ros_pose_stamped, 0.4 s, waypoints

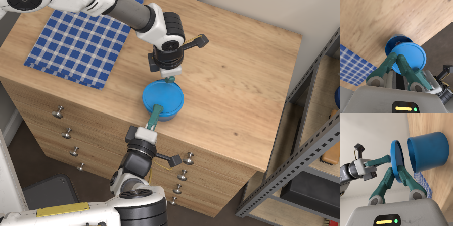R 493 11 111, 71 71 0, 0 0 -100, 2. L 552 74 143, 9 -2 -100, -24 -97 0, 0. Camera 275 -356 1078, 23 33 -91, 90 -43 7
right_pose: {position: {x: 0.4926, y: 0.0114, z: 0.1106}, orientation: {x: -0.654, y: 0.271, z: -0.271, w: 0.652}}
right_gripper: {position: 0.0025}
left_pose: {position: {x: 0.5519, y: 0.0741, z: 0.1427}, orientation: {x: 0.992, y: -0.122, z: 0.045, w: 0.005}}
left_gripper: {position: 0.0000}

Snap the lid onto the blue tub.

right_pose: {position: {x: 0.4913, y: 0.0131, z: 0.1104}, orientation: {x: -0.654, y: 0.270, z: -0.271, w: 0.653}}
right_gripper: {position: 0.0003}
left_pose: {position: {x: 0.5520, y: 0.0737, z: 0.1427}, orientation: {x: 0.992, y: -0.122, z: 0.045, w: 0.005}}
left_gripper: {position: 0.0005}
